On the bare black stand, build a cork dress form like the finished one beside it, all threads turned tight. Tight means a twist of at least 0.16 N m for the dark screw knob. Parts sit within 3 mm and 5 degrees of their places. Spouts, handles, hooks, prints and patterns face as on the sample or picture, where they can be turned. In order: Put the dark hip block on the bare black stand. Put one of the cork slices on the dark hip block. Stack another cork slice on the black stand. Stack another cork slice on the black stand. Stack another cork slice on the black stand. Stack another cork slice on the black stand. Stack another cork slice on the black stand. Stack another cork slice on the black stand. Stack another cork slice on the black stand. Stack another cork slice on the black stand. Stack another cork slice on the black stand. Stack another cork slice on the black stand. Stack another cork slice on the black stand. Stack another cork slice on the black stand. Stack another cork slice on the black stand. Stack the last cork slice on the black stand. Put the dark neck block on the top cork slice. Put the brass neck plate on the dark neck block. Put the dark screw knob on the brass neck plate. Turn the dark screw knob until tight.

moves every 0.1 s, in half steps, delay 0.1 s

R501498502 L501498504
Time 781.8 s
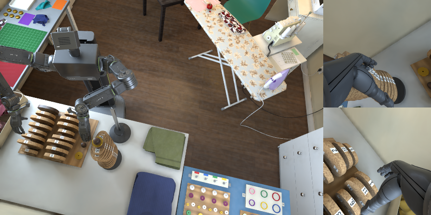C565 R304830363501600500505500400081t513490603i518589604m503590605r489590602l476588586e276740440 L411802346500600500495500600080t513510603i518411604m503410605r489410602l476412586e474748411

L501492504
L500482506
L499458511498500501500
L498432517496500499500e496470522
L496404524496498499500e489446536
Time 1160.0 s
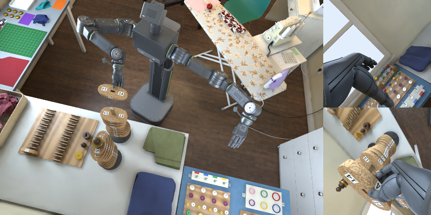C565 R454762402498492400500600492017t513522604i518551606m504552605r489552603l477547591e402737497 L625770335486595473543530585080t513510603i518411604m503410605r489410602l476412586e611758428

R491508413501488502500e525514454
R493508429e526510458
R495506445500494500500e522506467
R497508466
R497512482
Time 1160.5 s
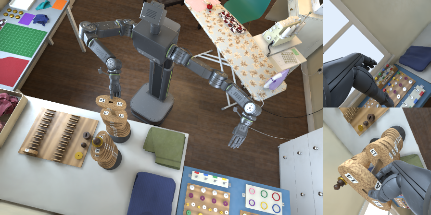C565 R453764385506493400500600493017t513522604i518551606m504552605r489552603l477547591e406740489 L625770335486595473543530585080t513510603i518411604m503410605r489410602l476412586e611759428

R498514492
R500518500
R501522502
R499528504
R499532504
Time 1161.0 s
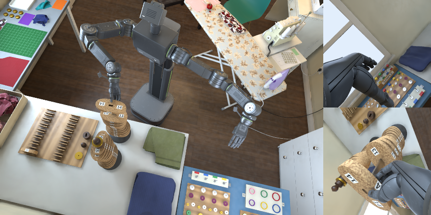C565 R453767382506493400501600493017t513522604i518551606m504552605r489552603l477547591e407742487 L625770335486595473543530585080t513510603i518411604m503410605r489410602l476412586e611759428

R499536504
R499536504
R499536504
R499530504
R499522504r501496499
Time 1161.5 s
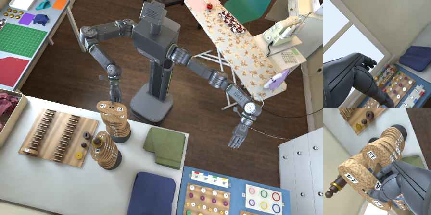C565 R453775382506493400501600493017t513522604i518551606m504552605r489552603l477547591e406747486 L625770335486595473543530585080t513510603i518411604m503410605r489410602l476412586e611758428

R499512504
hold
hold
Rt503521494
hold
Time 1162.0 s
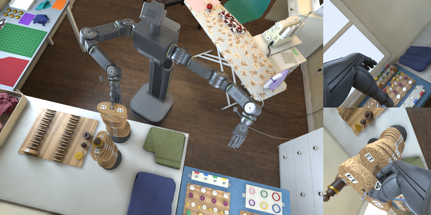C565 R453778382506493400501600493017t513522605i518551606m504552605r490551603l477547591e406749485 L625770335486595473543530585080t513510603i518411604m503410605r489410602l476412586e611758428

hold
R499508502
R499518502e504506493
R499528502t501522493i498483493m500498500
R501532504
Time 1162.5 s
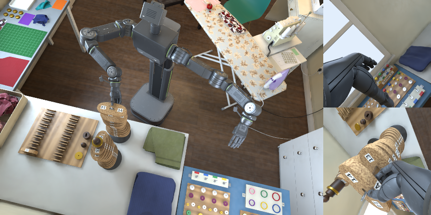C565 R452779382506493400501600493017t514522605i518551606m504552605r490551603l477547591e406749485 L625770335486595473543530585080t513510603i518411604m503410605r489410602l476412586e611759428

R501528504
R501520504502500501500t501517495i501487495m500499499r500499500
R501512502511500501500t500506499i501496499
R501508502523500502500t500499500i501500500m500501500r500501500
R499504502534500501500t500499500i500501500m500501500r500501500l500502500
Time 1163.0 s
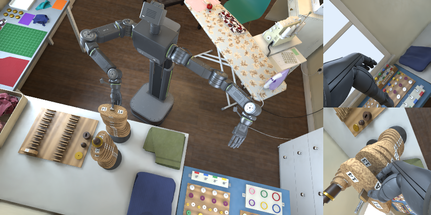C565 R452784382506494400500600494018t514521605i516552606m504552605r490551603l477547591e406751484 L625770335486595473543530585080t513510603i518411604m503410605r489410602l476412586e611758428

R499500502540500502500t500499500i500502500m500502500r500502500l500503500
R499498504542500503500t500498500i500502500m500503500r500503500l500503500
R500496506542500503500t500495499i500507499m500506500r500507499l500507500
R499498513542500503500t500496499i500509499m500507500r500509499l500512501
R500498516540500502500t499499500i501507499l499511500
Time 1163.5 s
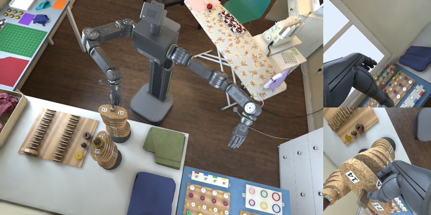C565 R452786382506520402498598520026t513518605i516556606m504556605r490555603l477551591e411745482 L625770335486595473543530585080t513510603i518411604m503410605r489410602l476412586e611759428

R499504521534500501500i501502500l500507500
R499510525525500501500l500503500
R499526534517500502500t500501500e502496499
R499536544511500501500
R503532565506500500500i500499500
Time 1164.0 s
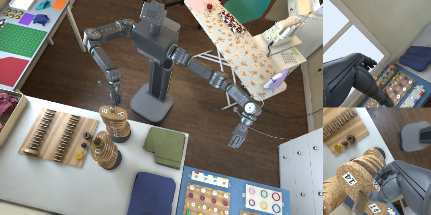C565 R452788386506541409497591541032t513517605i517562605m504561605r490562602l477563592e414743479 L625770335486595473543530585080t513510603i518411604m503410605r489410602l476412586e611759428

R511520586
R515508600
R517502601
R515500577
hold
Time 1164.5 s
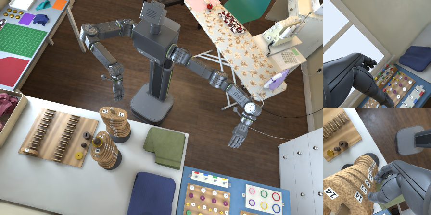C565 R454792402506543410497590543032t513517605i517561605m504561605r490562602l477563592e408741487 L625770335486595473543530585080t513510603i518411604m503410605r489410602l476412586e611758428

hold
hold
hold
hold
R485502512t500503500r500498500l500498500
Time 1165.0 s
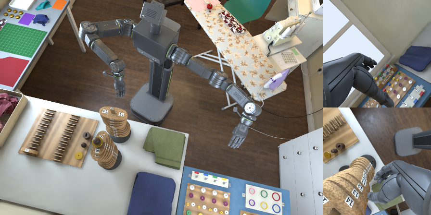C565 R456792406506544410497590543032t513517605i517561605m504561605r490562602l477563592e406740489 L625770335486595473543530585080t513510603i518411604m503410605r489410602l476412586e611758428

R468506521t501510498i500496499m500498499
R441516535t500503499i500499500m500499500
R417524545t500508498i500496499m500497499e453518563
R397532557t499496501i500500501m500499501e444526584
R385536565e443530596
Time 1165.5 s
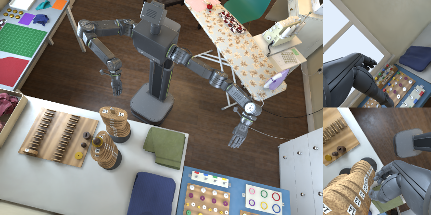C565 R446795411506543410497590543021t513525603i517558605m504559604r490560602l477561592e399743499 L625770335486595473543530585080t513510603i518411604m503410605r489410602l476412586e611758428

R380538568
R376538569
R376538569
R376540569
R376538569e477542606
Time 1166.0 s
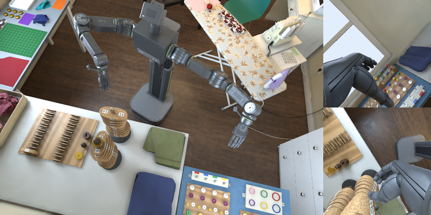C565 R424802423506543410497590543027t512520605i517559606m504559606r490560602l477561592e390750517 L625770335486595473543530585080t513510603i518411604m503410605r489410602l476412586e611758428

R376538569e486538599
R381536566
R390534561
R412528549
R433520537
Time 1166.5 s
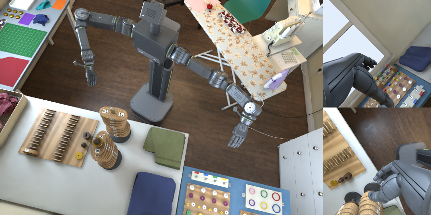C565 R400809436506543410497590543027t512520605i517559606m504559606r490560602l477561592e387758537 L625770335486595473543530585080t513510603i518411604m503410605r489410602l476412586e611758428

R461512523
hold
hold
hold
hold
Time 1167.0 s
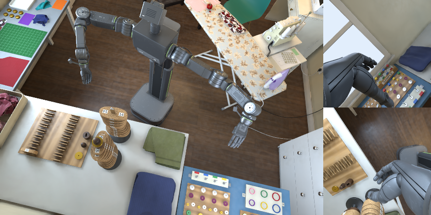C565 R392812440506543410497590543027t512520605i517559606m504559606r490560602l477561592e387761543 L625770335486595473543530585080t513510603i518411604m503410605r489410602l476412586e611758428

B501498502
B503493507
B507485514
B511476522
B515468530
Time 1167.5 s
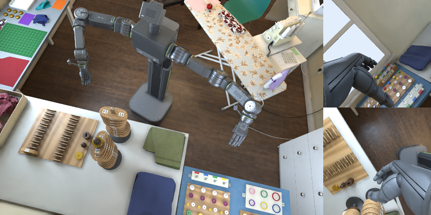C565 R390812437508543410495590543027t512520605i517559606m504559606r490560602l477561592e384761540 L627770339487595473540530586080t513510603i518411604m503410605r489410602l476412586e610758430

B519461537
B522455543
B525450549
B528445554
B530441557
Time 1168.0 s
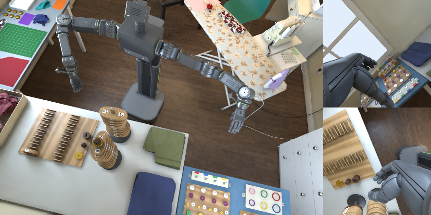C565 R378812420521543412489590542027t512520605i517559606m504559606r490560602l477561592e359761523 L626770359491595471527530591080t513510603i518411604m503410605r489410602l476412586e598758446

B532438560
B533436562
B533435563
B533436563
B533437562
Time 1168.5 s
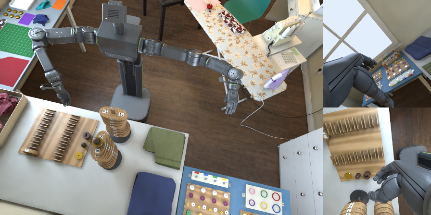C565 R365812390542543420479590538027t512520605i517559606m504559606r490560602l477561592e320760481 L621769391499595470504530595080t513510603i518411604m503410605r489410602l476412586e571758470

B532439559
B529442556
B527447552
B524452547
R503498503500500500500 B521457541
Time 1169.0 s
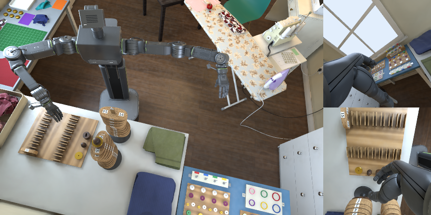C565 R361812366556543430473590534027t512520605i517559606m504559606r490560602l477561592e301760451 L612769414504595470486530594080t513510603i518411604m503410605r489410602l476412586e551758481

R503498503 B517464535
B514471528
B510479520
B506487512
hold
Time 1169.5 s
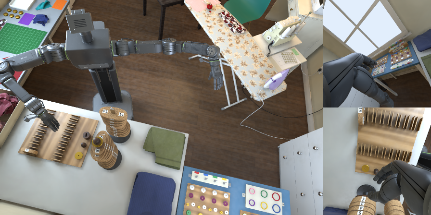C565 R361812351564543436469590531027t512520605i517559606m504559606r490560602l477561592e291761426 L605769426508595471476530592080t513510603i518411604m503410605r489410602l476412586e534758487

hold
hold
hold
hold
hold
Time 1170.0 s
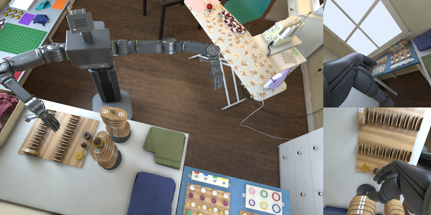C565 R362812351563543436469590530027t512520605i517559606m504559606r490560602l477561592e291761425 L606770427507595471476530592080t513510603i518411604m503410605r489410602l476412586e534758487

hold
hold
hold
R496502501501496502500
R489506499501492504500
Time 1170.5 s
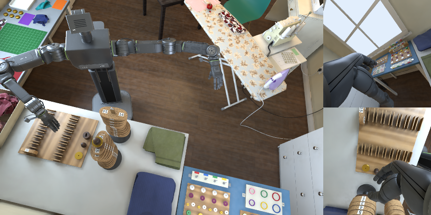C565 R361812351564543436469590530027t512520605i517559606m504559606r490560602l477561592e291761425 L606770426507595471476530592080t513510603i518411604m503410605r489410602l476412586e534758487

R480512495501484510500
R473518491502476516500
R466524489502468522500
R459528486504464528500
R456530485502460531500
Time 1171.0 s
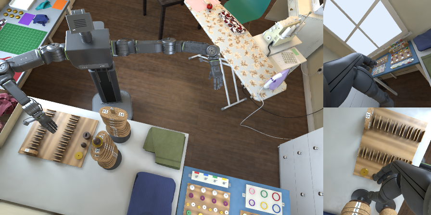C565 R358816350568550446457586526027t512520605i517559606m504559606r490560602l477561592e291761424 L606770426507595471476530592080t513510603i518411604m503410605r489410602l476412586e534758487

R456532483502458531500
R456532483502458531500
R456532485504458530500
R456532485504458530500
R456532485504458530500
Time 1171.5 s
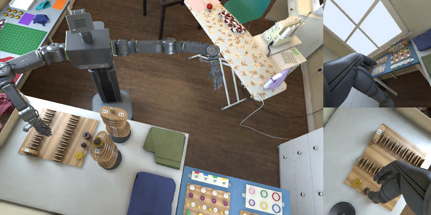C565 R349823347568566467434574512027t512520605i517559606m504559606r490560602l477561592e294761421 L606770426507595471476530592080t513510603i518411604m503410605r489410602l476412586e534758487

R456532483502458531500
R458532482502458531500
R458532484502458531500e522498475
R458532484502458531500e524494475
R458532484502460531500e523496477
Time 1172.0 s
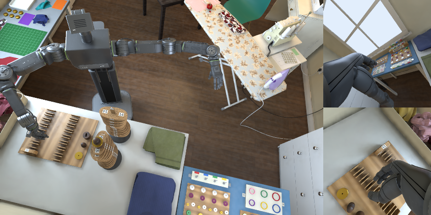C565 R341830344559580488420559491027t512520605i517559606m504559606r490560602l477561592e297762417 L606770426507595471476530592080t513510603i518411604m503410605r489410602l476412586e534758487

R458532484502460531500
R458532484504460530500
R460532484504458530500
R460532484502458531500
R461534486502458531500
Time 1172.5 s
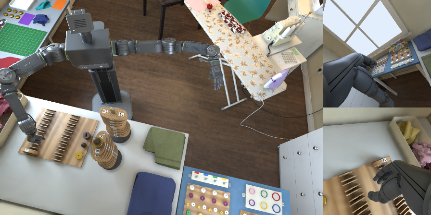C565 R332837341543590505415542468027t512520605i517559606m504559606r490560602l477561592e301762412 L606770426507595471476530592080t513510603i518411604m503410605r489410602l476412586e534758487

R459534486502458531500
R461532486502458531500
R461534486502458531500
R461534486502458531500e511526489
R461534486502458531500e511528489
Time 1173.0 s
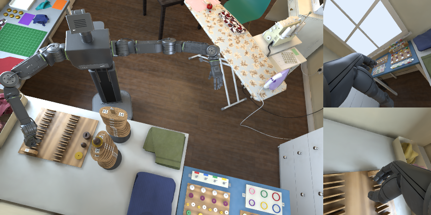C565 R324844338520597516421525444027t512520605i517559606m504559606r490560602l477561592e305764409 L606770426507595471476530592080t513510603i518411604m503410605r489410602l476412586e534758487

R459534488504458530500e508528492
R459534488504458530500e509532495
R461534488502458531500e509528494
R461534488502458531500
R461536488502458529500
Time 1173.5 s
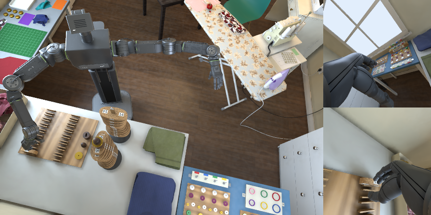C565 R316851335494598520437512424027t512520605i517559606m504559606r490560602l477561592e307769407 L606770426507595471476530592080t513510603i518411604m503410605r489410602l476412586e534758487

R461536488502458529500e504532499
R459536488502458531500
R460536490502458531500
R460536490502458531500
R464534491504460528500
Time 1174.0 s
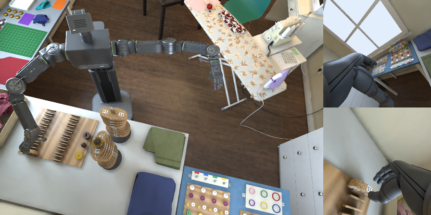C565 R307858332468593517460503408027t512520605i517559606m504559606r490560602l477561592e308775407 L606770426507595471476530592080t513510603i518411604m503410605r489410602l476412586e534758487

R469530492502464524500
R476522494501472518500
R482516496501482512500
R487508499500490508500
hold
